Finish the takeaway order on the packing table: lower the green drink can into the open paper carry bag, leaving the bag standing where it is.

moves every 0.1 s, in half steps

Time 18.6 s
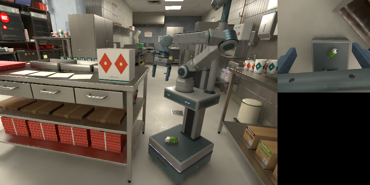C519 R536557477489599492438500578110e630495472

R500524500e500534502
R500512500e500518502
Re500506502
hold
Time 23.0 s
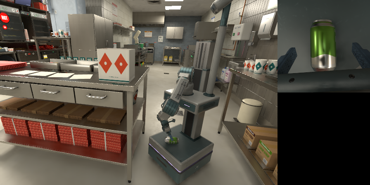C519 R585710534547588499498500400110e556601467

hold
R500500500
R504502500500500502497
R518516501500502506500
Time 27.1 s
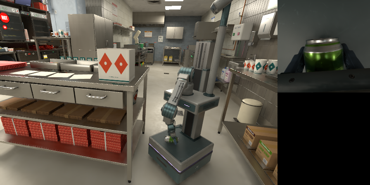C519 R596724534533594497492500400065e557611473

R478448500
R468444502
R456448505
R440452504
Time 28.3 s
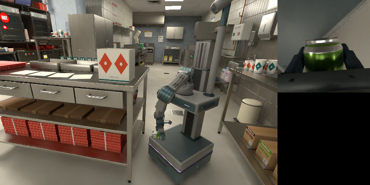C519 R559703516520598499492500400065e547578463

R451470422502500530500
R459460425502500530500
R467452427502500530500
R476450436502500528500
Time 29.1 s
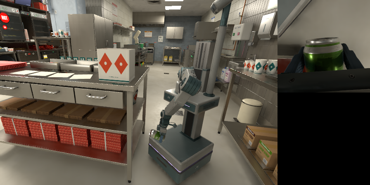C519 R550688493487599501492500400065e577557448

Re520498495
hold
R500498500
R502502502
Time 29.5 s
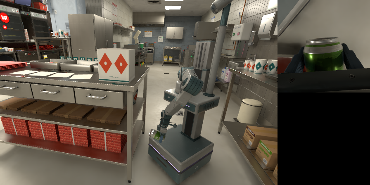C519 R550688493487599502492501400065e580557447

R513520513499500492500
R528542528497500480500
R545560547498500468500
R560566558497500462500
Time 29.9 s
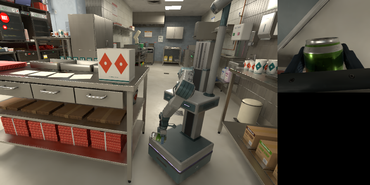C519 R557697500503600501492501400065e570564450

R573562567497500460500
R581550570497500458500e410574556
R587532572497500458500
R589518571497500460500
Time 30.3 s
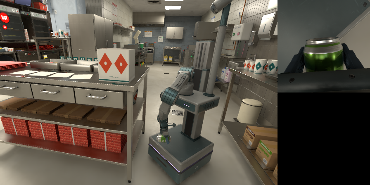C519 R573707514532595498492500400065e552579461

R580508564498500468500
R563504551498500478500
R543500537499500488500
R530500526
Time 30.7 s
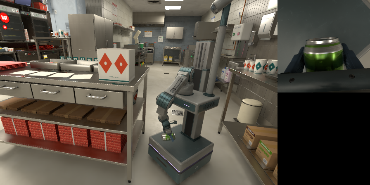C519 R586708524546589497492500400065e546590468

R515500513
hold
R500498500
hold
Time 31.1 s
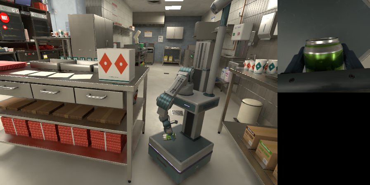C519 R587708525546589497492500400065e547591468

R500498500500500500496
R498498500500500500509
hold
R500500500
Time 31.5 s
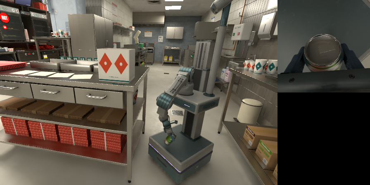C519 R587708525546589497492500400066e547591468

R502498500
hold
R498496500
hold
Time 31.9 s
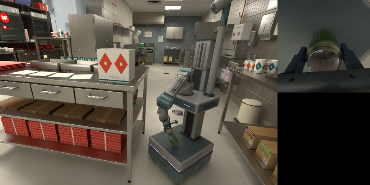C519 R587708525545589497492500400065e547591468

hold
R500498500500500500490
R498498500
R490492493500500504500
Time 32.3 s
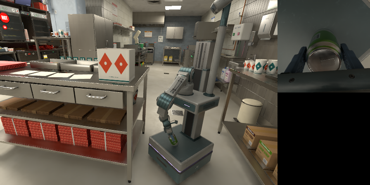C519 R587708525545589497492500400065e547591468

R481484487501500510500
R472484478503500520500
R464490473502500526500
R464498469502500532500
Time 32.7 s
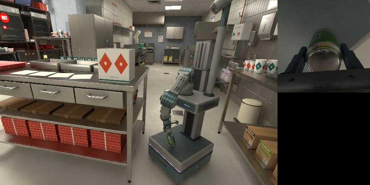C519 R580706520531595498492500400065e552586462

R466504470502500534500
R476508476502500532500
R483510483502500526500
R493510489501500516500
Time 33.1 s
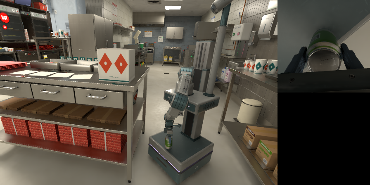C519 R576708516511599500492500400065e566586455

R496510494501500508500
R498506498500500504500
hold
hold
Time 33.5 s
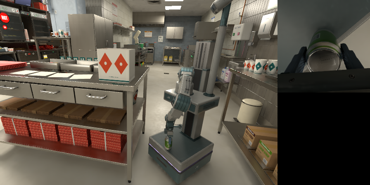C519 R576709515508600500492500400065e570587454

R500500500500500500530
hold
hold
hold
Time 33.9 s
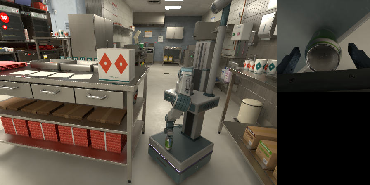C519 R576709515508600500492500400095e570587454

R500502500500500498500
R504506500499500488500
R506510500498500478500
R508514501498500466500
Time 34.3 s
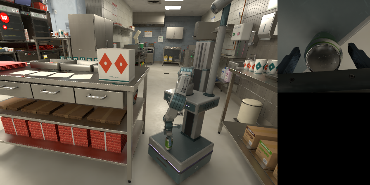C519 R577711515518598499492500400095e564587456

R510516499497500460500
R510514501497500458500e385494570
R510510501497500462500
R506504500498500476500
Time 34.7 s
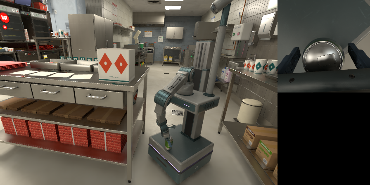C519 R578713515544590496492500400095e543586469

hold
hold
R500500500
hold
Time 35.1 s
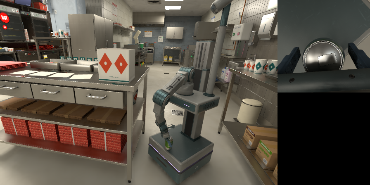C519 R579713515546589496492500400095e540586471

R498500500
R496500500500500500460
R496500500500500500460
R498500500500500500460
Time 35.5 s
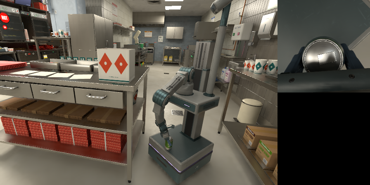C519 R578713515546589496492500400065e540586471

R500500500500500500460
R500500500500500500490
R500500500500500500490
R500500500500500500490
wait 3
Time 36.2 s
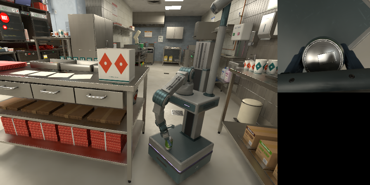C519 R578713515546589496492500400065e540586471

hold
R500498500
R500490500e498488500
R500478500e498476500
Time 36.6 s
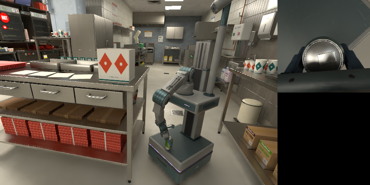C519 R578712515546589497492500400065e540586471

R498466500e498464500
R498454500e500456498
R500446500e498446498
R500444500e498446498
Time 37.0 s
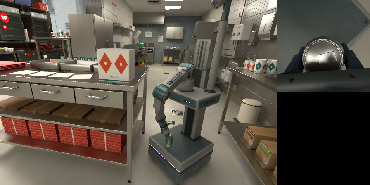C519 R578703514546589496492500400065e540577471

R500450502e498452498
R500462502e500462500
R500462500e500460500
R500458500e500456500
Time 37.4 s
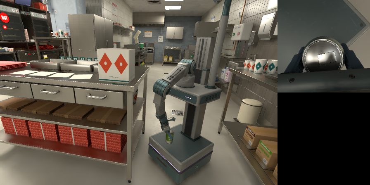C519 R578694515546589496492500400065e540568471

R500452500e500452500
R500452500e500452500
R500452500e500452500
R500454500e500452500
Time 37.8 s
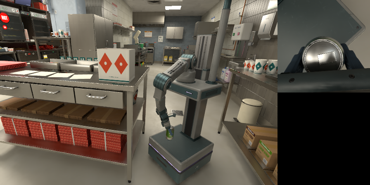C519 R578685515546589496492500400065e540559471

R500450500e500450500
R500450500e500450500
R500450502e500450500
R500452502e500452500
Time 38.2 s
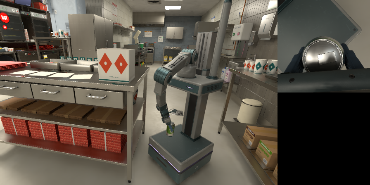C519 R578675515546589496492500400065e540549471

R500450500e500450500
R500450500e500448500
R500450500e500450500
R500456500e500454500
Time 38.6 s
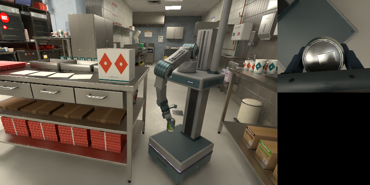C519 R578665515546589496492500400065e540539471

R500464500e500462502
R500476500e500474502
R498486500e500488502
R498494500e500496500
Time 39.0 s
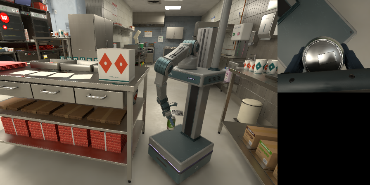C519 R578661515546589496492500400065e540534471

Re500500500
hold
hold
R491490479
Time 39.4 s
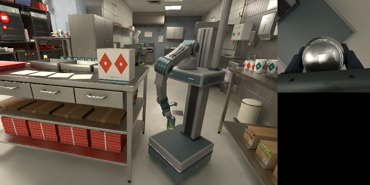C519 R578661515546589496492500400065e540534471

R483480457500500502500
R473468432
R470458420
R463446407
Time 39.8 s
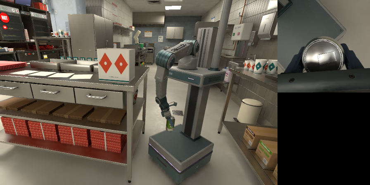C519 R572654500545589497492500400065e541523467

R461436405
R461424407
R464416413
R466406421e544402477
